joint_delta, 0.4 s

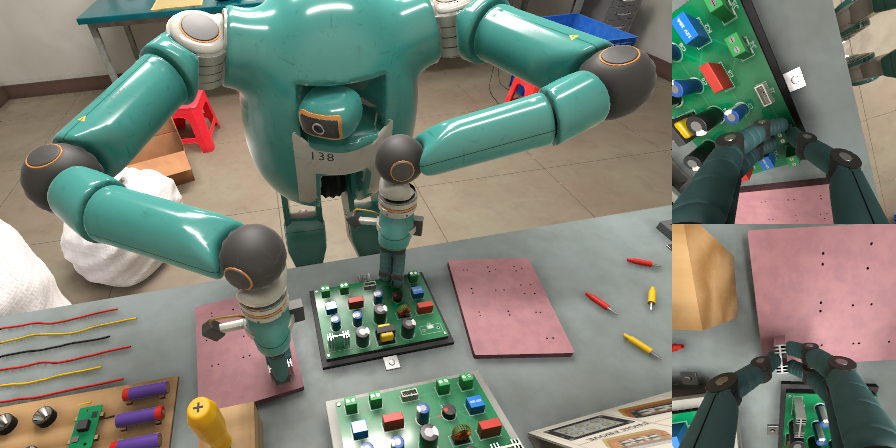R joints 79 53 -65 96 -100 88 53, 493 -175 47, -1 -1 -100, -100 -10 2, 2, tips 0 -10 145, 12 8 146, -12 9 146. L joints 98 42 -90 120 -103 75 -105, 359 44 41, 7 0 -100, -89 45 -6, 0, tips 0 10 145, 12 -4 145, -12 -11 147. Torso joints 457. Base. Camera 808 -127 594, -73 11 -67, 19 98 -4

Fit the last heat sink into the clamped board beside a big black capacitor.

R503502502501504504500498t500516492i500487495m500488495 L499500500497501500497499t500496498i500502499m500504499 B500500500
